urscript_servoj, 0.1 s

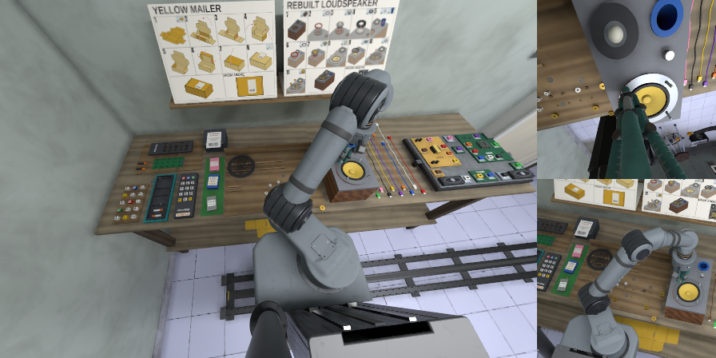R joints -36 83 37 86 -19 67 -95, 466 -213 985, -1 0 -100, 50 -87 -1, 12. Torso joints 794. Base. Camera 8 162 1613, 52 -5 -85, -10 -100 0
servoj([-0.6311, 1.4560, 0.6503, 1.5030, -0.3274, 1.1680, -1.6625])
rq_move(231)
set_torso([0.794])
set_base([0.000, 0.000, 0.0000])

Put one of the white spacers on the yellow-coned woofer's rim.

servoj([-0.6368, 1.4618, 0.6593, 1.5081, -0.3216, 1.1490, -1.6567])
rq_move(241)
set_base([0.000, 0.000, 0.0001])
